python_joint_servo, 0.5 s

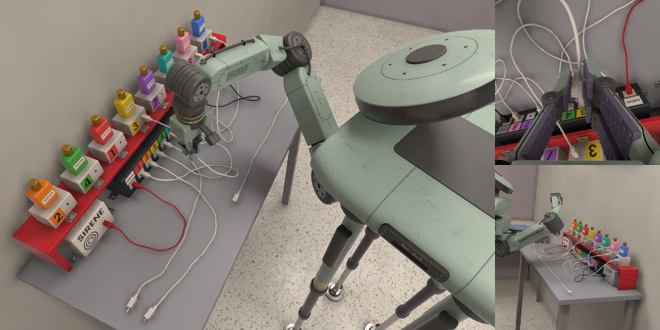R joints 22 121 -59 108 122 -106 93, 514 256 186, 15 0 -99, -9 100 -1, 13. Torso joints 601. Base. Camera -11 538 894, 45 -40 -80, -67 -74 0
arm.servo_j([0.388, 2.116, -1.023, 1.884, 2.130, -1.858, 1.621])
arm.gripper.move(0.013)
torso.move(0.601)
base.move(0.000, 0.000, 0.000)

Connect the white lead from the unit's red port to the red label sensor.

arm.servo_j([0.158, 2.042, -1.206, 1.555, 1.917, -1.838, 1.135])
arm.gripper.move(0.000)
